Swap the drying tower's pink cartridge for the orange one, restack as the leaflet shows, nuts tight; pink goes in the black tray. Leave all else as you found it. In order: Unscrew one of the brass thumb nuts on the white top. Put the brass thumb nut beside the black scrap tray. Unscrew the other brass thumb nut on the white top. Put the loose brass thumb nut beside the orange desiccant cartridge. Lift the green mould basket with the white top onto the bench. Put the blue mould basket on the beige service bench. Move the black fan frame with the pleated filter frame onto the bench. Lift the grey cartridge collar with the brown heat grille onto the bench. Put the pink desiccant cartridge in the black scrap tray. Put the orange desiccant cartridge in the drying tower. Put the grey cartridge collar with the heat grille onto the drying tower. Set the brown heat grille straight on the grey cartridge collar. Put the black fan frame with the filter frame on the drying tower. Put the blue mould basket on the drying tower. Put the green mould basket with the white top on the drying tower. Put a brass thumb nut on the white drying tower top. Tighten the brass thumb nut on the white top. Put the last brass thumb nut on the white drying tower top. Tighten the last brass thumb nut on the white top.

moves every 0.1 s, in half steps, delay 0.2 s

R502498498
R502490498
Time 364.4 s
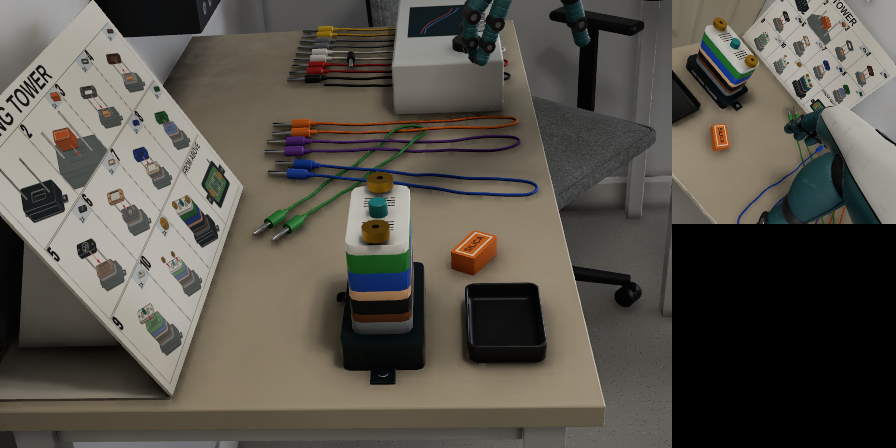C530 R544593502500600500402500478096t515488623i521606624m504606625r487607622l472604602e598589565

R502476496e502478504
R500460496e504462502
R500452496e508450504
R500460496e512454506
R502474496e510468506
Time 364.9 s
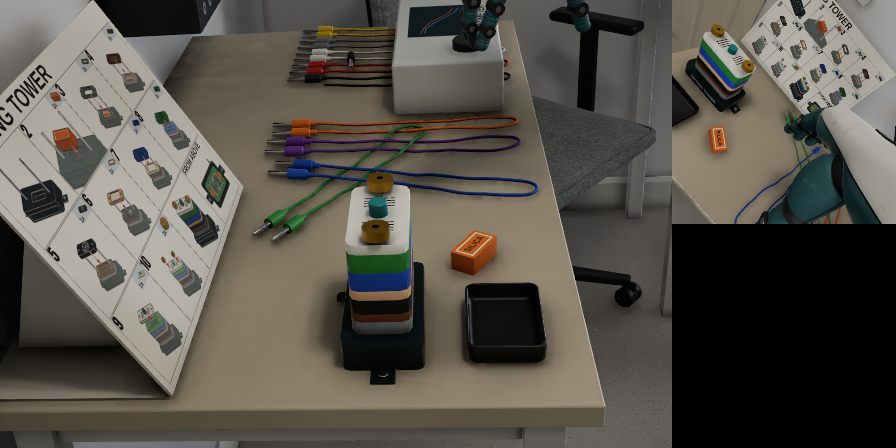C530 R544587502500600500402500478096t515488623i521606624m504606625r487607622l472604602e597584565

hold
R502500498
hold
hold
hold
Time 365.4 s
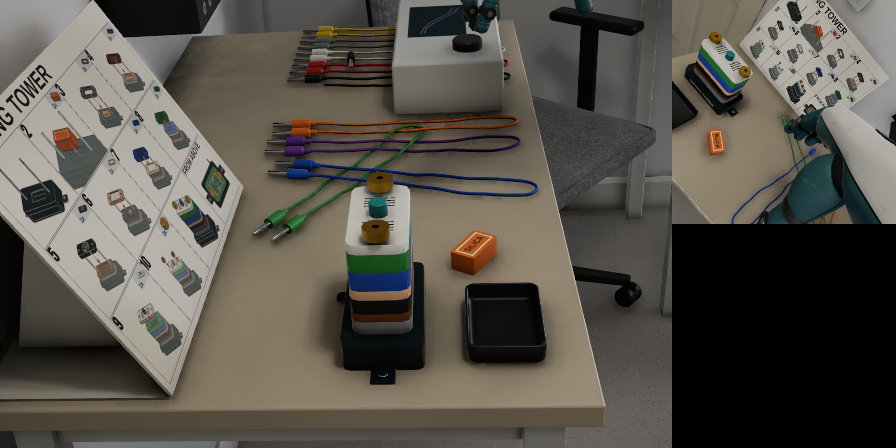C530 R544585502500600500402500478096t515488623i521606624m504606625r487607622l472604602e599580565

hold
B501505498
B503515495
B506527491
B508537487
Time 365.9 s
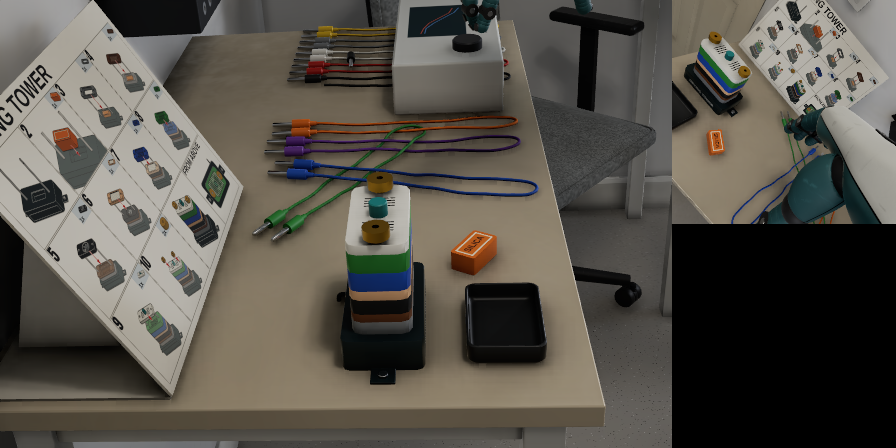C530 R545585501500600499402500479096t515488623i521606624m504606625r487607622l472604602e599581562

B510546483
B513554481
B514560479
B515564477
B516567476
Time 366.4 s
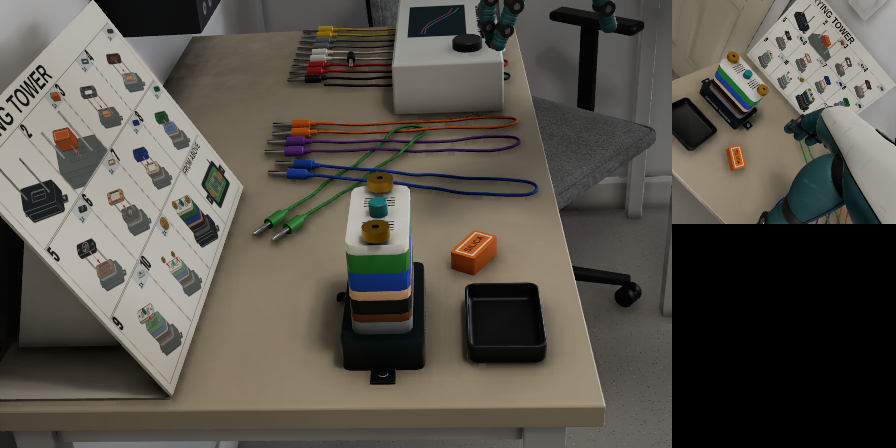C530 R547584483500600500401500484096t515488623i521606624m504606625r487607622l472604602e603582545

B516567476
B515566477
B514563477
B513558479
B512551481
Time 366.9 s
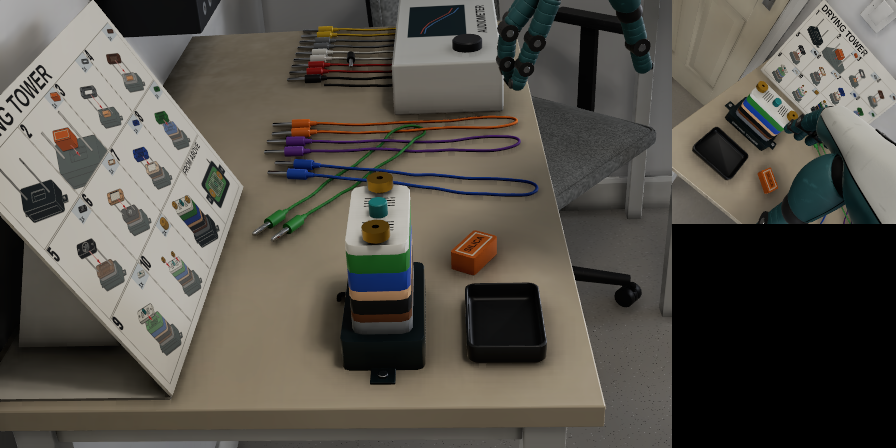C530 R547584454500600500400500493096t515488623i521606624m504606625r487607622l472604602e610580509

B510543485
B507534488
B505523492
B503511496
hold
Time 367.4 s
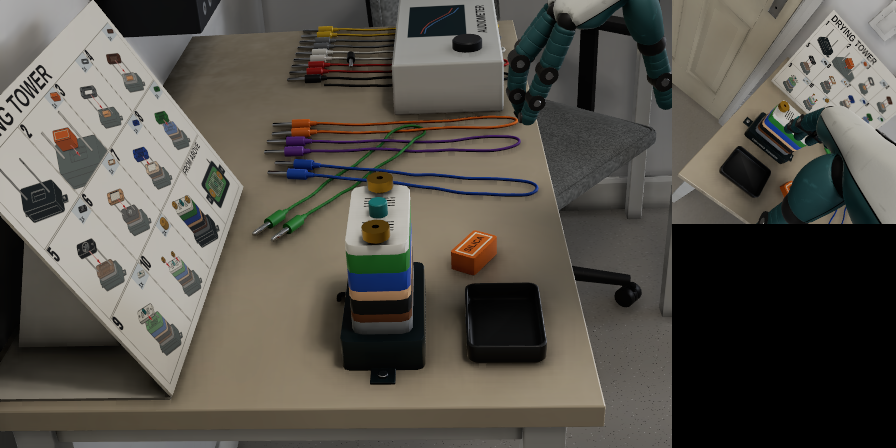C530 R546584438500600500400500498096t515488623i521606624m504606625r487607622l472604602e613580490

hold
hold
hold
hold
hold
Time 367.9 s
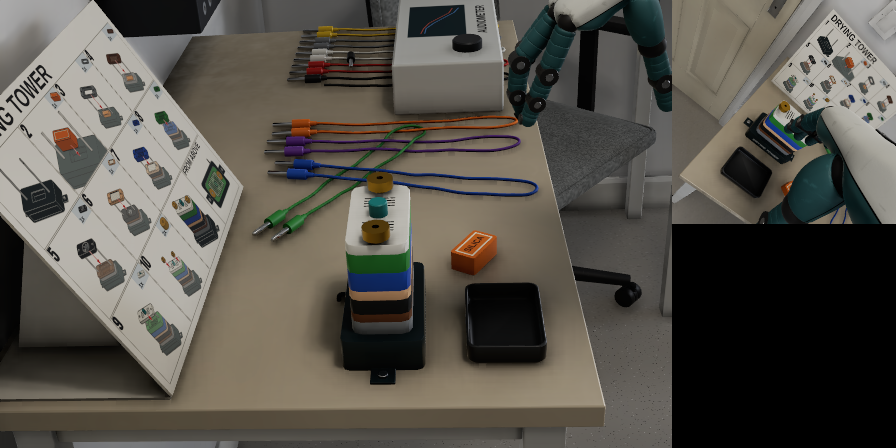C530 R546584439500600500400500499096t515488623i521606624m504606625r487607622l472604602e612580489

hold
hold
hold
hold
R501496496i501500500r500489501l500498501
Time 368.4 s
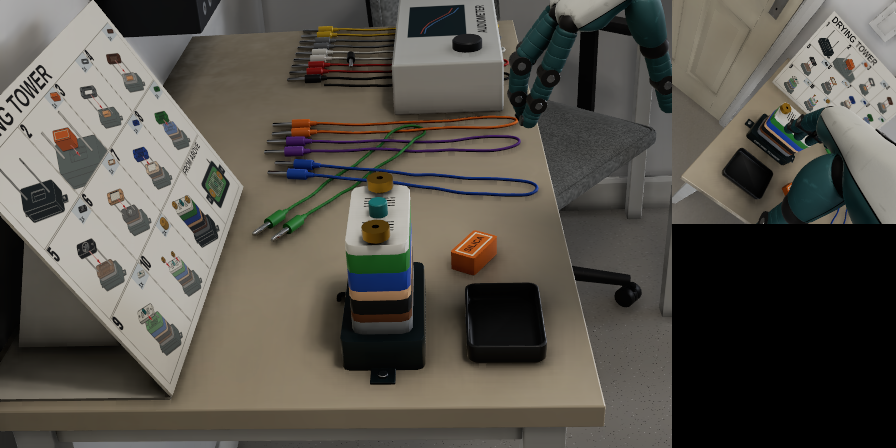C530 R546584438500600500400500499096t515488623i521606624m504606625r487607622l472604602e612580488

Ri502500500m501500500r500458494l502476507
Ri502500500m502500500r502437467l506446496
Rm502500500r503451448l507440468
Rl505463455
Rl501490466
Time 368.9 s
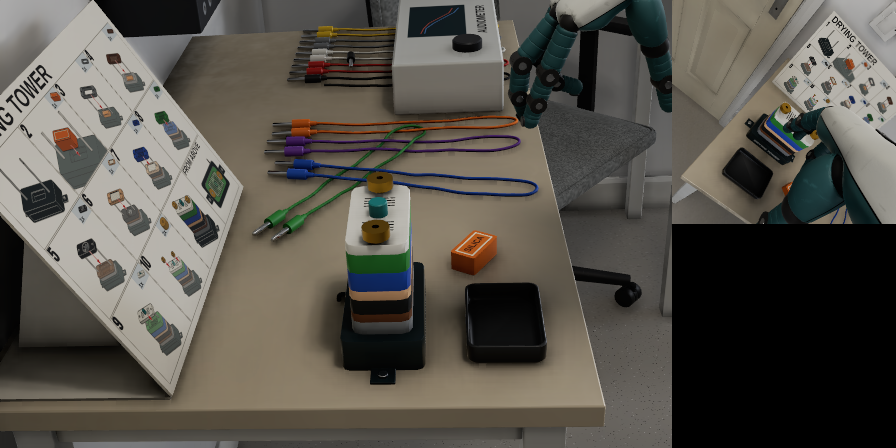C530 R546584438500600500400500499096t515488623i523605624m506606625r489542590l477549596e612581488

Rl500500486
R499498496t500501500i500499500m500499500r500500495l500501494
R491498498492508500500t500512501i500485501m500488500
R480496500480520500500
R466496505463538500500t500514501i501487500m500488500
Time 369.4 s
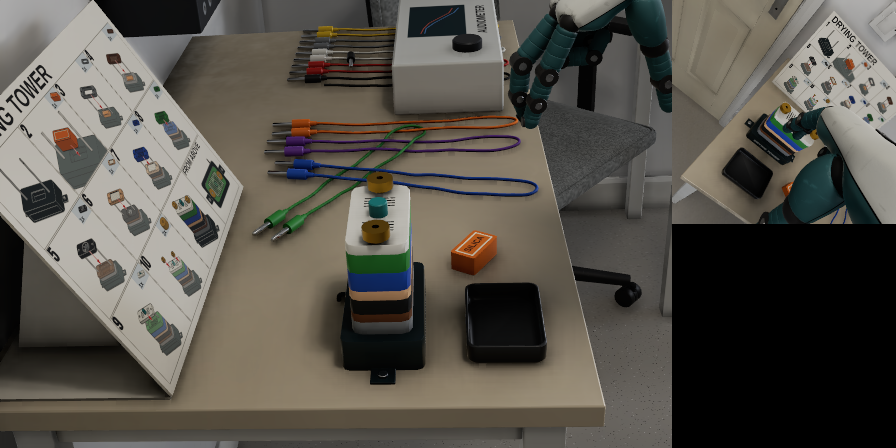C530 R546584438500600498400500500095t515491624i523600625m506603625r490540567l479539560e612581488

R452496506446554497500t500512500i501489500m500488500
R448498505434564496500t500513500i500488500m500488500
R448496505429566493500t500513500i500488500m500488500
R451496502427566491500t500511500i500495500m500488500
R455496499424566488500t500503500i500495500m500495500
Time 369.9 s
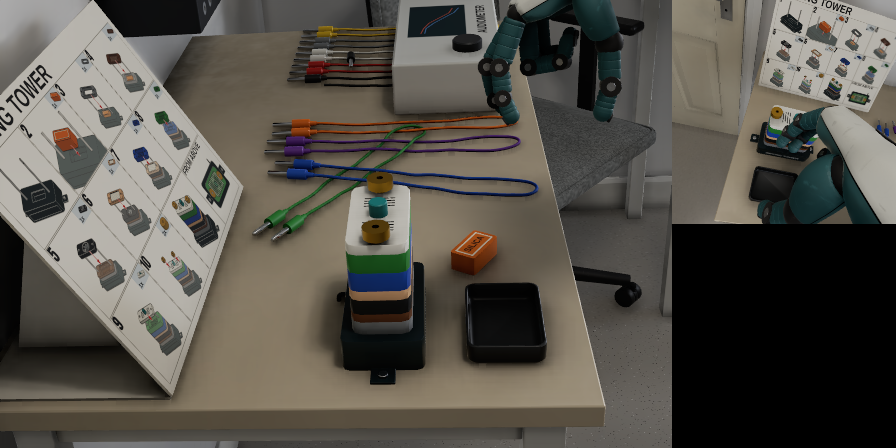C530 R535584438493589455409513540052t515513624i524578625m506582625r490540566l479539560e614578492

R458498495423566484500t500502500m500495500
R459500492421564482500t500499500i500499500m500499500
R463500490420562478500t501512498i499495499m500493498r500501498l500500499
R465500489415562475500t500501500i500499500m500499500r500501500
R468500486415560473500t501512498i500493499m500494499r500500499l500500499
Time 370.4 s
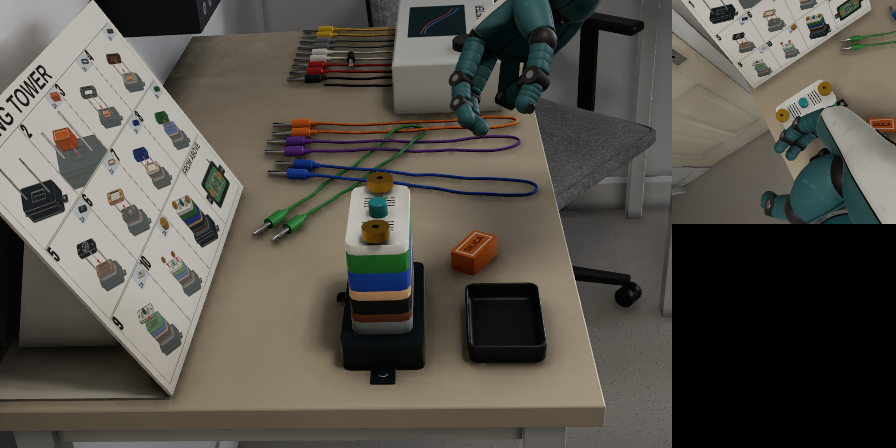C530 R524582436470553421440554559041t515518624i524574625m506574625r490540566l479539560e616579492

R470500484412558470500t499497501i500502501m500502501r500500501l501500500
R472498482409554468500
R471496478405552467500l500500501
R471492478407548467500i500501500
R471490480407544467500
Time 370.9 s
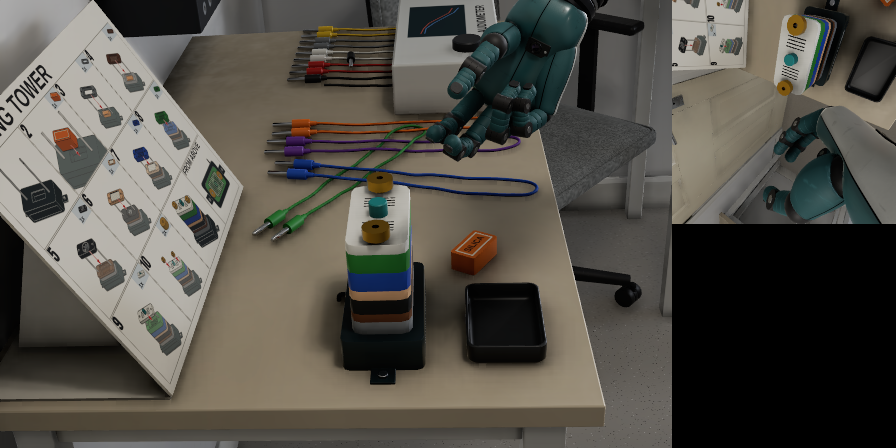C530 R515581433436503423482597518036t515522625i523573626m506573625r490540566l479539559e618585487

R476488483418536472500
R481490486434526479500
R490490490461514488500
R497494495483506496500
hold
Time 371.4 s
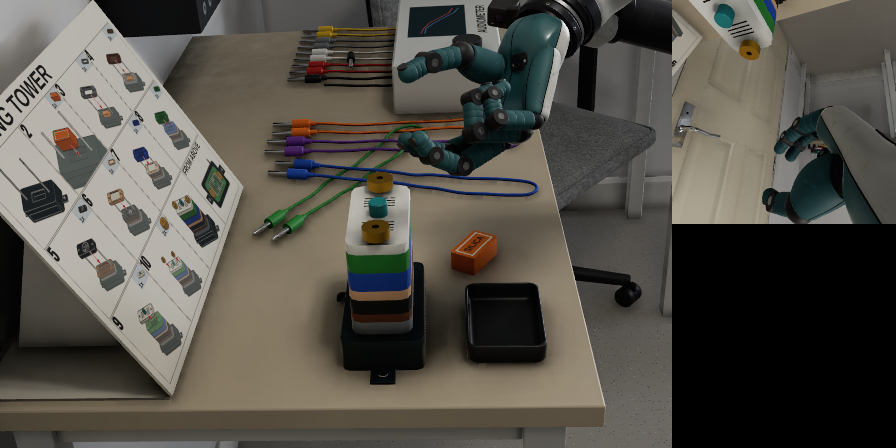C530 R507578430413478455502588453037t515521625i523573626m506573625r490540566l478539560e619594477

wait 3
R501496496
R501494496
R501494496
hold
hold
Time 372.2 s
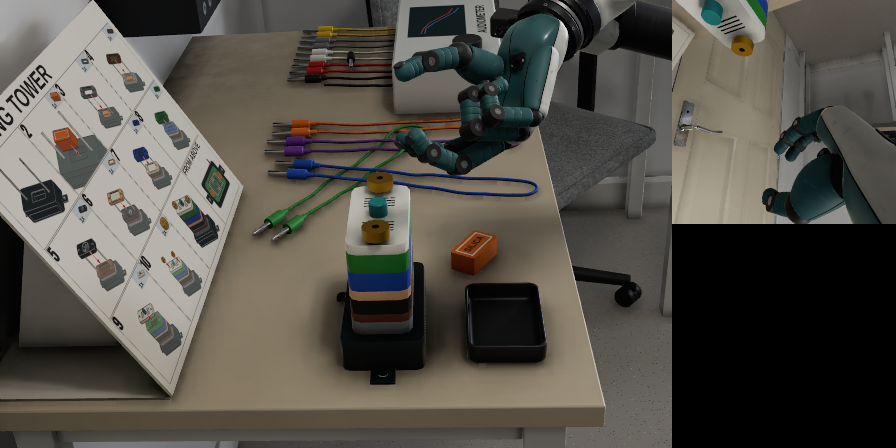C530 R507577430413477456502587451037t515521625i523573626m506573625r490540566l478539560e619595477

R495492495480508494500
R486488493457516489500
R476480491426524481500
R466474493407528477500
R461466498395530476500
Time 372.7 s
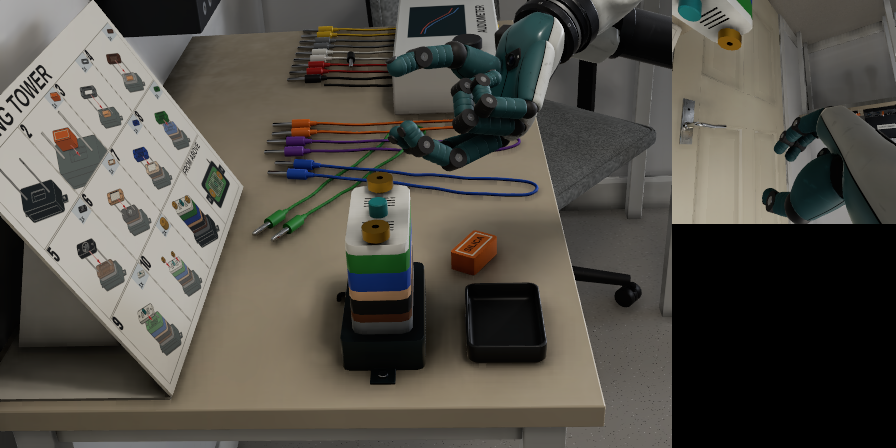C530 R504575429408474471502571430037t515521625i523573626m506573625r490540566l478539560e618597473

R457464507391532478500
R455462520388532483500
R455464530389532487500
R455468538392534491500
R458474544396534492500
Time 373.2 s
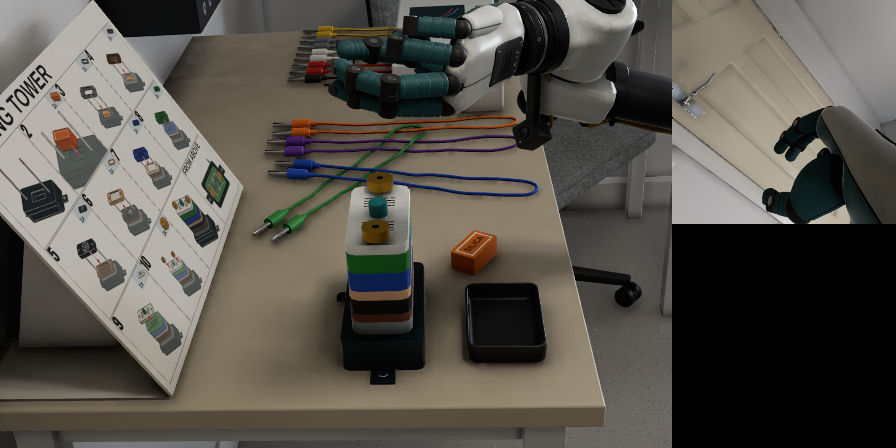C530 R493568435402487517485488402038t515521625i523573626m506573625r490540566l478539560e615605457

R471484535423526496500
R483492524453518498500
R491494516471512500500
R493494514475512499500
R493496514475512499500
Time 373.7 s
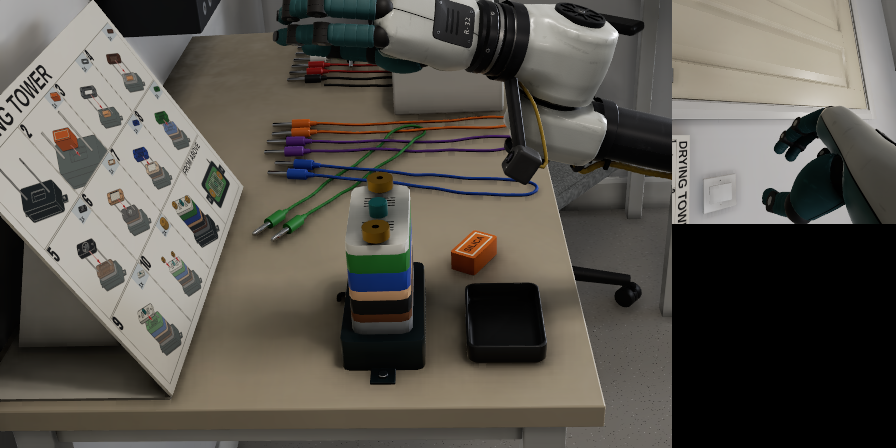C530 R486566443407508537467439428038t515521625i523573626m506573625r490540566l478539560e611607447

R492496512475512499500e490498494
R493494514473510500500e490498490
R491494516471512500500e484500465
R485504528452522496500
R479516537433532494500
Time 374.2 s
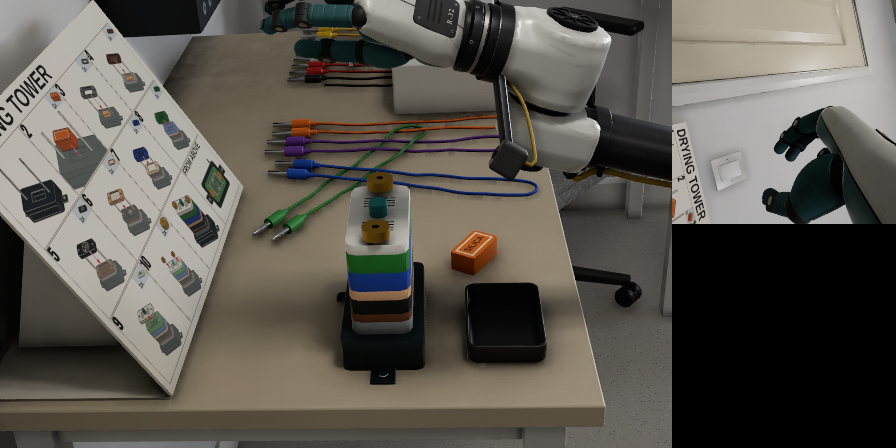C530 R484566448411517542461425447038t515521625i523573626m506573625r490540566l478539560e608607443

R479528543418540491500
R483538543414548490500
R491552533413552486500
R502558518418554481500
R512560499425552475500
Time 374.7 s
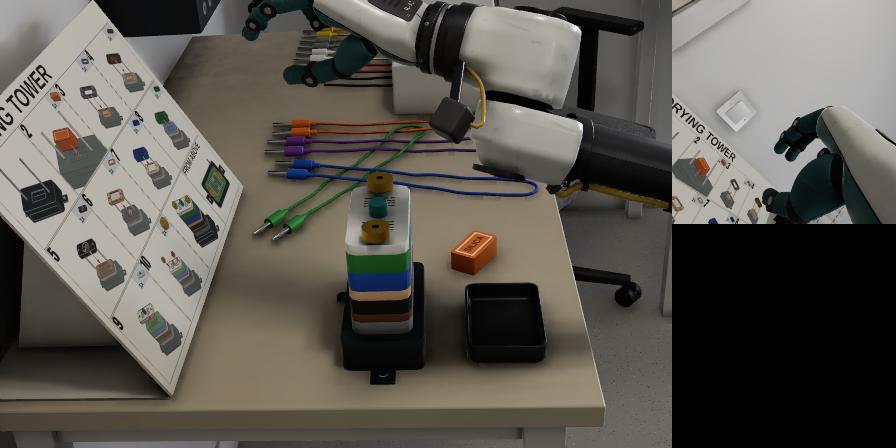C530 R479575458427551546449415513038t515521625i523573626m506573625r490540566l478539560e600604430

R521558485430550470500
R530554469437548464500
R540546457443546461500
R549534444448544458500
R558522434453540455500
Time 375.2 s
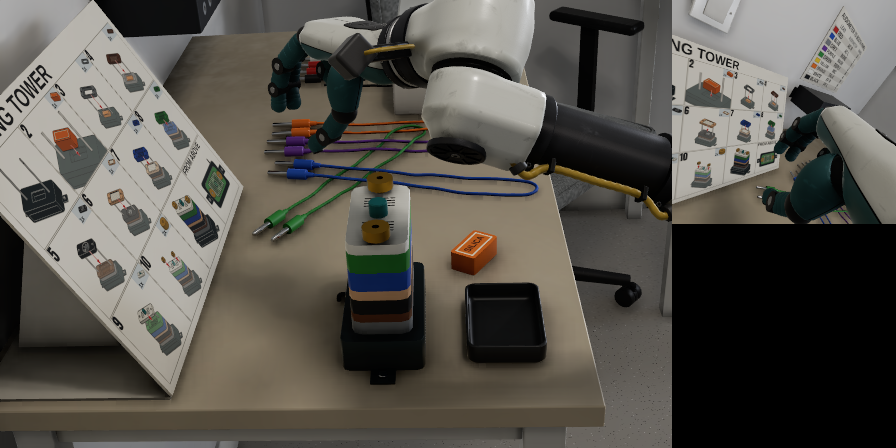C530 R486593454465590524454461580038t515520625i523573626m506573625r490540566l478539560e586594416

R556510435462534457500
R546500445472524465500
R531494465482514475500
R517494484
hold
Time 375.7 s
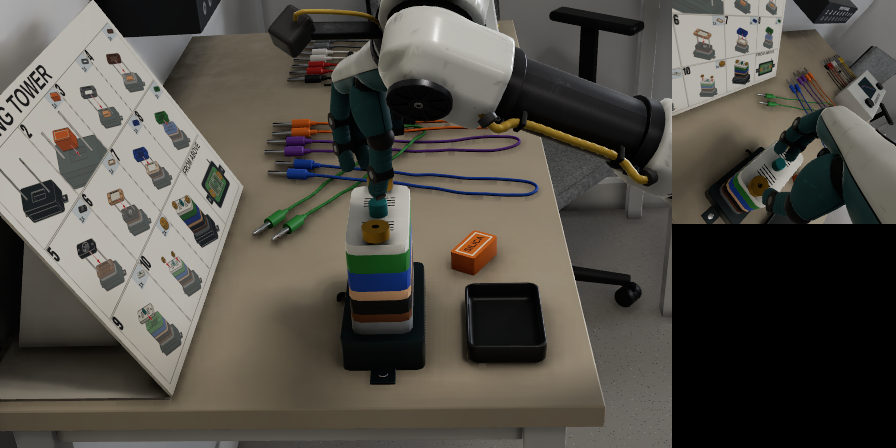C530 R498596440498600501471499596038t515520625i523573626m506573625r490540566l478539560e578584410

hold
hold
hold
R500516500500520500500
R497538503500536500500
R497550505500544500500
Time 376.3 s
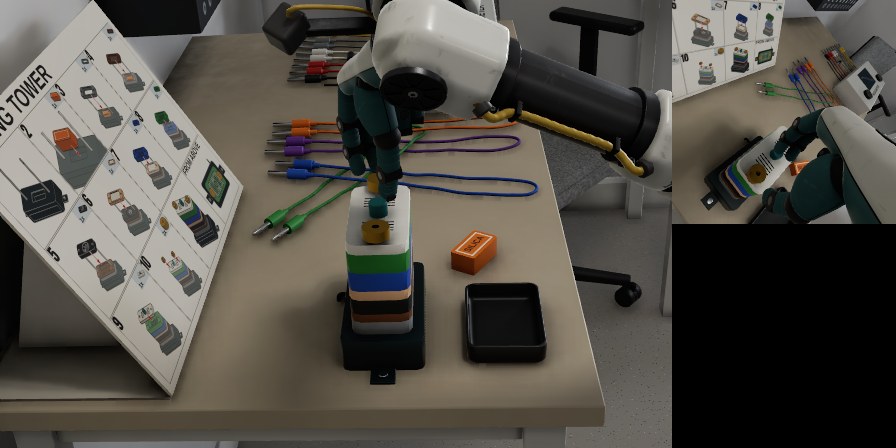C530 R499597439500600500475500597038t515520625i523573626m506573625r490540566l478539560e577583410

R497548505500540500500
R500540500500526500500
R502534498t500507500i500493500m500494500
R503518495i500489500m500489500
Rt500506500i500494500m500493500
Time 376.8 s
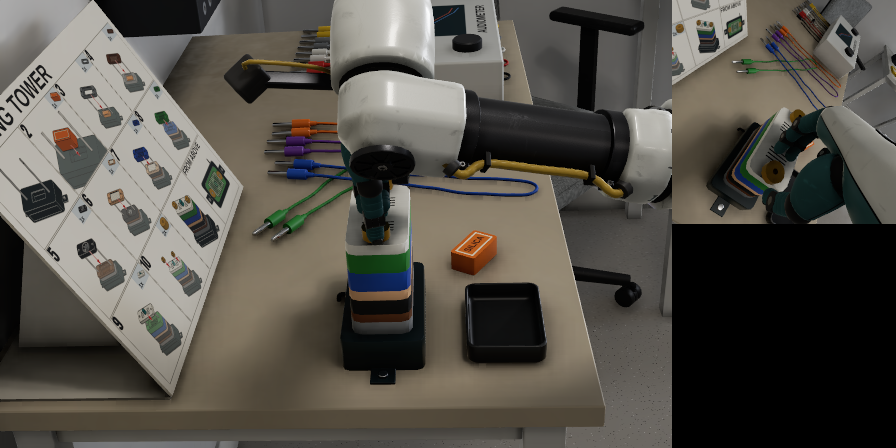C530 R498608440501600500502500600037t515521625i523573626m506573625r490540566l478539560e575581411

Rt500506500
Rt500501499i500496499m500498499
Rt501506498i500493498m500495498r500500499l501500499
Rt501513495i499489497m500491496r500500497l501500497
Rt502521493i498486496m500487495
Rt502521493r500500497l501500497
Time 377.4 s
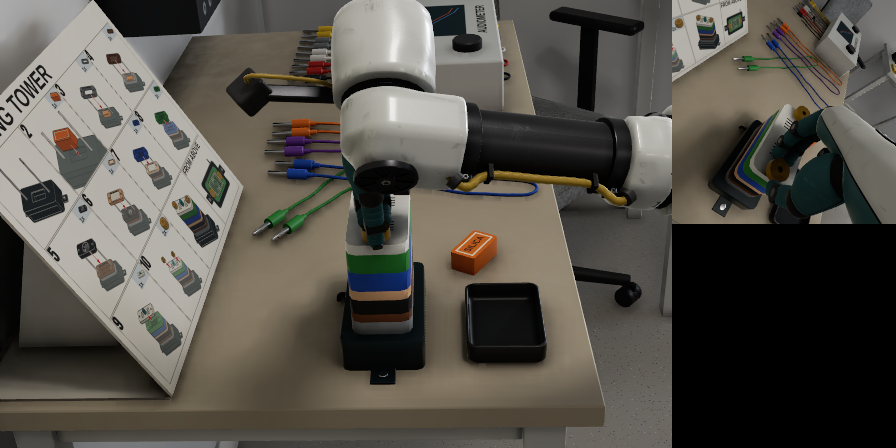C530 R498610441500600500502500600021t515530624i524565626m506566626r490540566l479539560e575581411

R503496495r500500497l501500497
hold
Rr500500497l500500498
Rl500500498
Rr500500497l500500498
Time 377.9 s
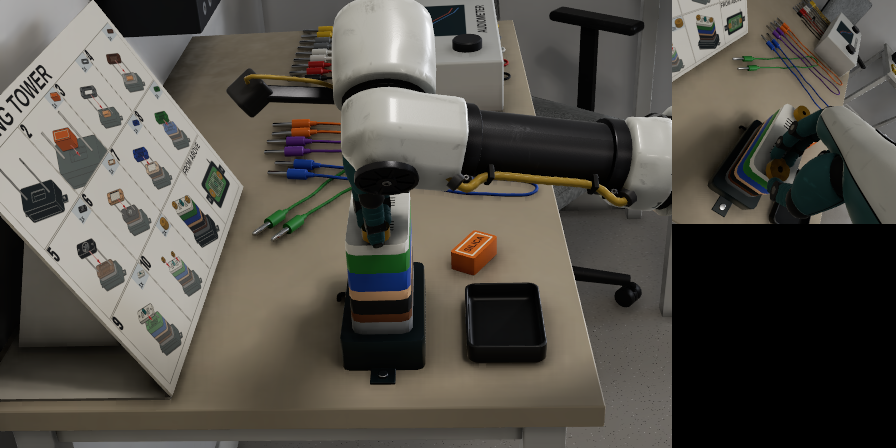C530 R498610441500600500502500600017t515532624i525564626m507565625r491540560l479539554e575582411

R501496496500476500500
R503496495500434500500
R503496495500398502500t503520493r499501499l500501499
R503496497500382502500
R503496497500376502500
R502496498500372500500m499488495r500501499l500501499
